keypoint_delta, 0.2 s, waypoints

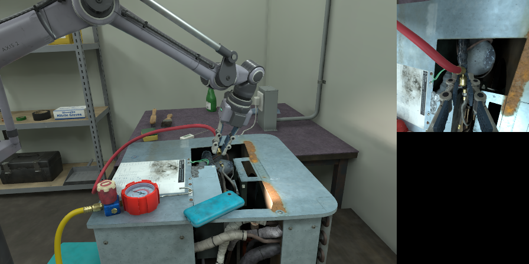R 49 303 722, -33 92 20, 94 31 16, 15. Camera 332, -2 33 94, 100 5 0

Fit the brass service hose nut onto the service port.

R501511499505501499496499498
